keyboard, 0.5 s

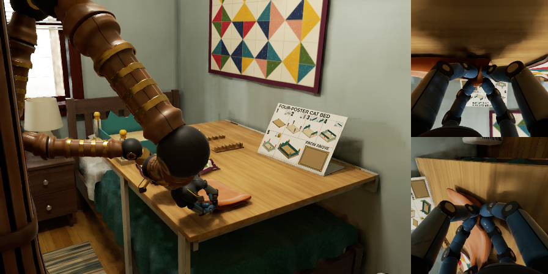R 30 597 1154, 65 64 40, -76 54 36, 11, tips 0 -13 177, 14 0 177, -1 18 176, -17 -4 175. L -81 597 1334, 65 64 41, -76 54 36, 18, tips 0 19 178, 18 0 176, 1 -19 176, -15 0 176. Base. Camera 645, 0 29 96, 100 -2 0

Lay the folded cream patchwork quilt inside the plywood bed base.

R> a2 s1 z29 thumb 0 -7 0 index 6 0 1 middle 0 4 1 ring -4 1 1 L> a3 s1 z21 thumb 0 3 0 index 2 0 1 middle -1 -2 1 ring -3 0 0
